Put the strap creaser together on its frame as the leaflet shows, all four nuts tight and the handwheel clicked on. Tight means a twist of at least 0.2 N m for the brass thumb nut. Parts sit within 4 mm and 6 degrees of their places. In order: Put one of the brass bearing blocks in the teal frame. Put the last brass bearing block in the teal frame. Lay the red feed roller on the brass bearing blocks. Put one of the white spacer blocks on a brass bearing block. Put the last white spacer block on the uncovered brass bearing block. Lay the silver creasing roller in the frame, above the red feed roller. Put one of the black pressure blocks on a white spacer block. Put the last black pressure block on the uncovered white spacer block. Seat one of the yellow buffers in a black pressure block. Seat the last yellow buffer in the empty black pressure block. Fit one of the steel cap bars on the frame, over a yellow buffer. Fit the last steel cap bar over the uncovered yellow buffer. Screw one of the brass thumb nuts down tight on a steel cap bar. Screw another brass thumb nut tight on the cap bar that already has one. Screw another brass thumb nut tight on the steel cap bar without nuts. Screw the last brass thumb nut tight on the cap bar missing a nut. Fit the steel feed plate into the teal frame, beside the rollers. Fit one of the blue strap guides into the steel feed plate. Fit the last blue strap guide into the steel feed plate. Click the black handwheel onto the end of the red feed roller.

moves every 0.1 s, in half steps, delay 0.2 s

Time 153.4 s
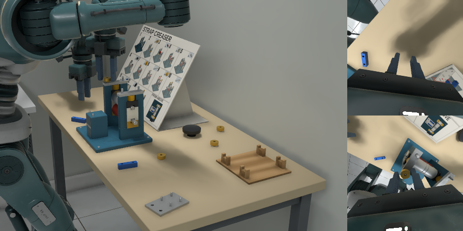C521 R449605598501600499598499482032e499542543 L422636648500600500538500592030e377557703

R500500500500380500500
R500500500500380500500e502498498
R500500500498380500500
R500500500498378500500
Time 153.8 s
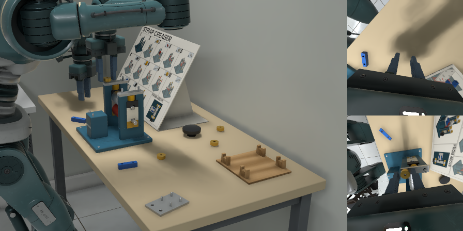C521 R449605598501600499577500564032e499543543 L422636648500600500538500592030e377557703

R500500500500380502500
R500500500500380502500
R500500500500380500500
R500500500500378500500
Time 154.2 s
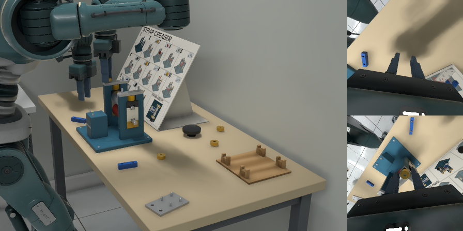C521 R449605598500600499488501599032e499544543 L422636648500600500538500592030e377557703

R500500500498378500500e502500500
R502500500498380500500
R500502500500380500500
R500502500500380500500
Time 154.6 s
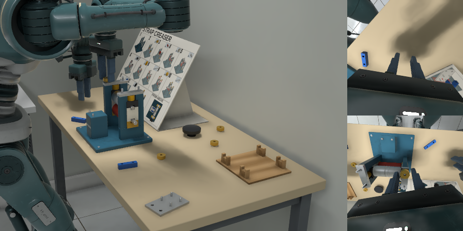C521 R449605598500600499422501563032e499545543 L422636648500600500538500592030e377557703

R500500500500394500481
R500500500500478500500
R500500500500566500500e502494498
R500500500500612500500
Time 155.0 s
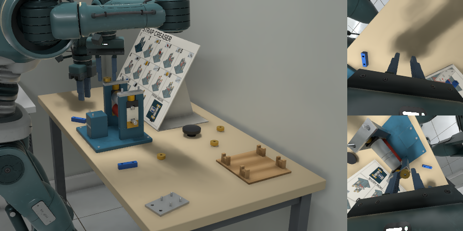C521 R449605598501600499402500480027e499545543 L422636648500600500538500592030e377557703

R500500500500620500500
R500500500500620500500
R500500500500622498500e498492502
R500500500500622498500
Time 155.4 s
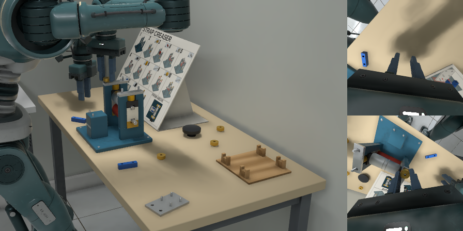C521 R449605598500600499411501546024e499545543 L422636648500600500538500592030e377557703

R500500500500620498500
R500500500500622498500
R498500500500622498500
R498500500500622498500e499494504
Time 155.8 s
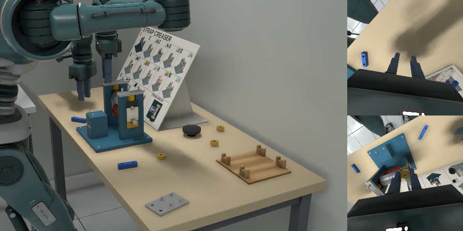C521 R449605598500600499490501599024e499544543 L422636648500600500538500592030e377557703

R498500500500618500500
R498500502502620500500
R498500502502620498500e498490502
R500500502502620498500
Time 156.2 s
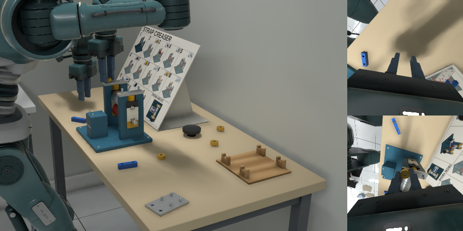C521 R449605598500600498571501570024e499543543 L422636648500600500538500592030e377557703

R500500502502620498500
R500500502502620498500
R500500502502620498500
R500500502500620498500
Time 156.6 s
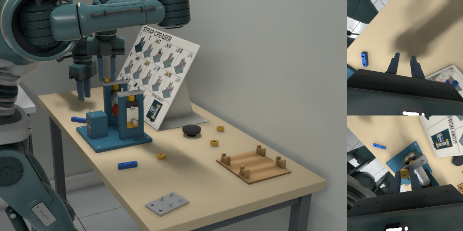C521 R449605598500600498599500490024e499542543 L422636648500600500538500592030e377557703

R500500502500620498500e497486505
R500500502500622498500
R500500502500622498500
R500500502500620498500
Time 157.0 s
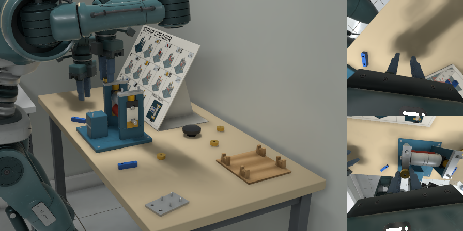C521 R449605598500600499556499417024e499541543 L422636648500600500538500592030e377557703

R500500502500612498500
R500500502500572498500
R500500502500528498500
hold
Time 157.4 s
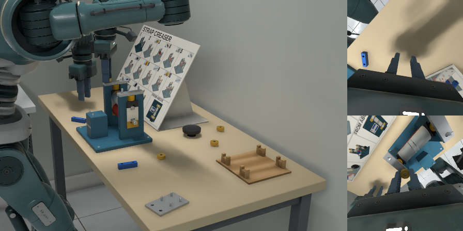C521 R449605598500600499477499403024e499540543 L422636648500600500538500592030e377557703

hold
R500500500500450500515
R500500500500400500508
R500500500498380500500
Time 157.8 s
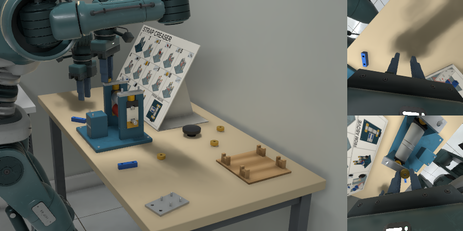C521 R449605598500600499471499404024e499540543 L422636648500600500538500592030e377557703

R502500500498380500500
R500500500500380500500e500498500
R500500500500378500500
R500500500500378500500
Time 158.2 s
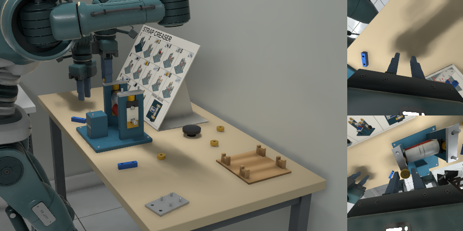C521 R449605598500600498557499418032e499542543 L422636648500600500538500592030e377557703

R500500502500380502500
R500500500500380502500
R500500500500380500500
R500500500500380500500
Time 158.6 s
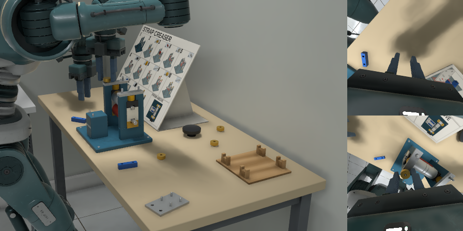C521 R449605598500600499598499482032e499542543 L422636648500600500538500592030e377557703

R500500500500378500500e500498500
R500500500500378500500
R500500500498378500500
R500500500498380500500
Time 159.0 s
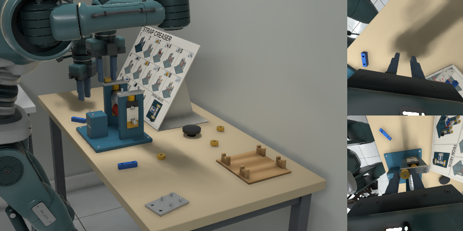C521 R449605598501600499576500565032e499543543 L422636648500600500538500592030e377557703

R500500500500382502500
R500500500500380502500
R500500500500380500500
R500500500500378500500
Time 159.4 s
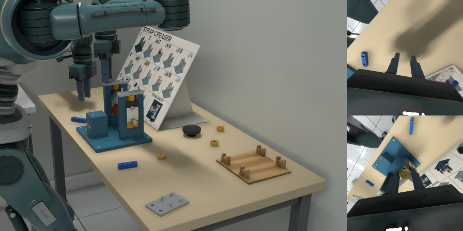C521 R449605598500600499488501599032e499544543 L422636648500600500538500592030e377557703

R500500500498378500500e498496502
R502500500498380500500
R500500500500380500500
R500500500500380500500
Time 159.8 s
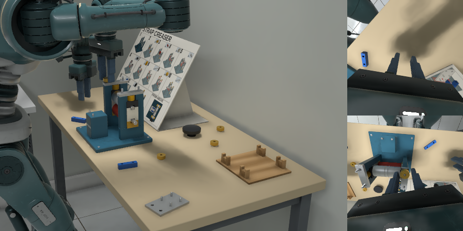C521 R449605598501600499415501552032e499544543 L422637648500600500538500592030e377558703

R500500498500396500481
R500500500500478500500
R500500500500566500500e498492502
R500500500500612500500
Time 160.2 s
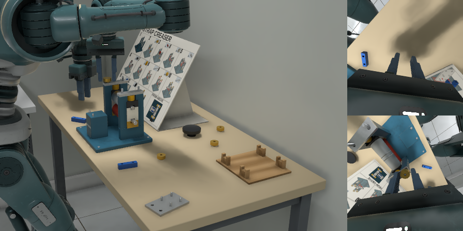C521 R449605598501600499402500482026e499545543 L422636648500600500538500592030e377558703

R500502500500620500500
R500502500500622500500
R500502500500620500500
R500502500500620498500e500496502
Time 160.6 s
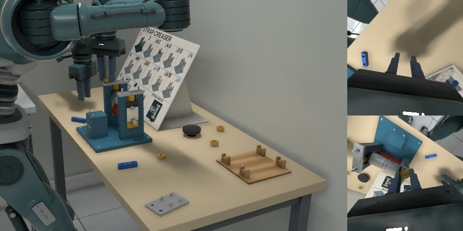C521 R449605598500600499416501554023e499545543 L422636648500600500538500592030e377557703

R500502500500622498500
R500502500500622498500
R500502500500620500500e498492500
R500502500500620500500
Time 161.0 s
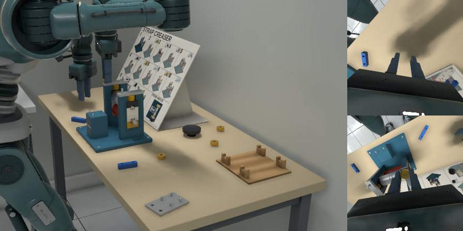C521 R449605598500600499489501599023e499544543 L422636648500600500538500592030e377557703

R500502500500622500500
R500502500500622498500
R500502502500620498500
R500502502500620498500
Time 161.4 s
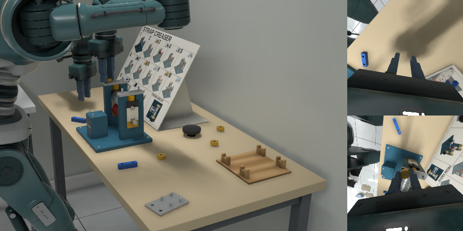C521 R449605598500600499570501571023e499543543 L422636648500600500538500592030e377557703

R500502500502622500500
R500502500502620500500
R500502500500622498500e498492502
R500502500500622498500
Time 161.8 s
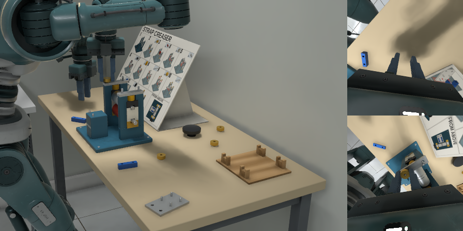C521 R449605598500600499600500492022e499543543 L422636648500600500538500592030e377557703

R500502500500620498500
R500502500500620498500
R500502500500620498500
R500502500500620498500
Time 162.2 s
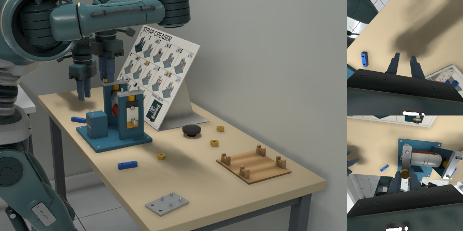C521 R449605598500600499565499424022e499542543 L422636648500600500538500592030e377558703

R500502500500614498500e499492504
R500502500500570498500
R498502500500528500500
hold
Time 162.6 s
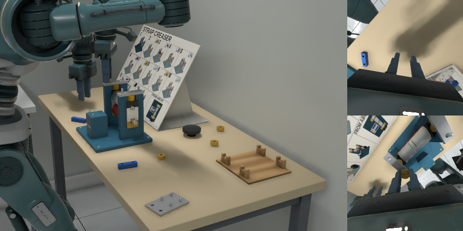C521 R449605598500600499477499403022e499541543 L422636648500600500538500592030e377557703

hold
R500500500500500500500
hold
hold
hold
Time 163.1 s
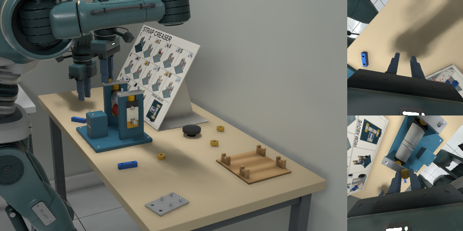C521 R449605598500600499472499404022e499541543 L422636648500600500538500592030e377557703

R500500500500450500515
R500500502500402500510
R500500502500382500500
R498500500498382500500
R498502500498382500500
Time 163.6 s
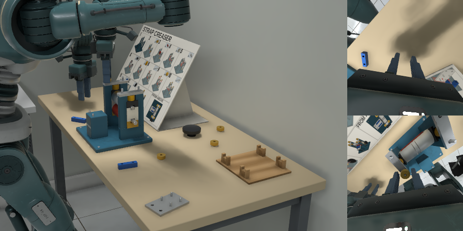C521 R449605598501600499527499404032e499542543 L422636648500600500538500592030e377557703

R500502500500382502500
R502500500500382502500
R500500500500382500500e500494500
R500500500500382500500
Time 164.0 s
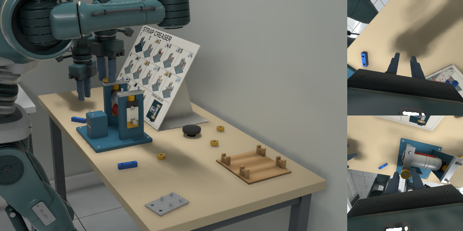C521 R449606598500600499591499459032e499543543 L422636648500600500538500592030e377557703

R500500500500382500500
R500500498500384500500
R500500500500384500500
R500500500498382500500
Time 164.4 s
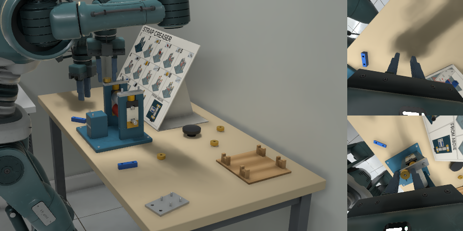C521 R449606598501600499591500542032e499543543 L422636648500600500538500592030e377557703

R500500500498382500500
R500500500500382502500
R500500500500380502500
R500500500500382500500e500496500
